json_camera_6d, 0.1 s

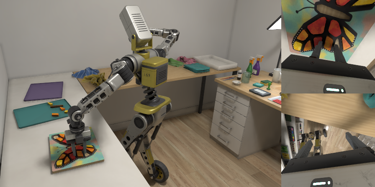R -16 -328 2021, -1 92 39, 60 -31 74, 110. L -296 283 1141, -2 92 39, 91 -14 38, 38. Base. Camera 750, 1 -92 -39
{"right": {"position": [-0.016, -0.328, 2.021], "rotation": [-0.802, -0.245, 0.545, 0.597, -0.308, 0.741], "gripper": 0.110}, "left": {"position": [-0.296, 0.283, 1.141], "rotation": [-0.410, -0.367, 0.835, 0.912, -0.144, 0.385], "gripper": 0.038}, "base": [0.000, 0.000, 0.000]}

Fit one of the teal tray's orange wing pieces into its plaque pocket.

{"right": {"position": [-0.016, -0.328, 2.021], "rotation": [-0.802, -0.245, 0.545, 0.597, -0.308, 0.741], "gripper": 0.110}, "left": {"position": [-0.296, 0.277, 1.138], "rotation": [-0.411, -0.368, 0.834, 0.912, -0.144, 0.385], "gripper": 0.045}, "base": [0.000, 0.000, 0.000]}
